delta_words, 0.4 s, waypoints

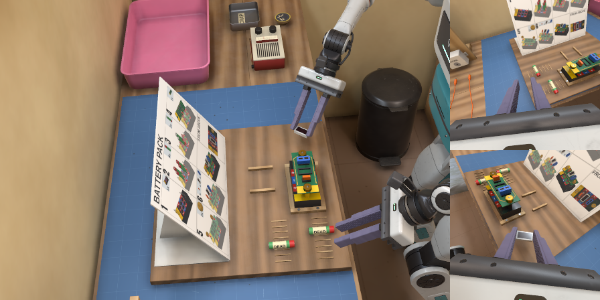R 114 1180 1108, -41 72 -56, -81 0 59, 41. L 162 1072 682, -73 67 15, 20 0 98, 30. Base. Camera 1266, -7 75 66, 100 9 0

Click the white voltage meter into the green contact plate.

R left 5 up 78 near 83 ccw 19 close 10 L right 0 B500500500
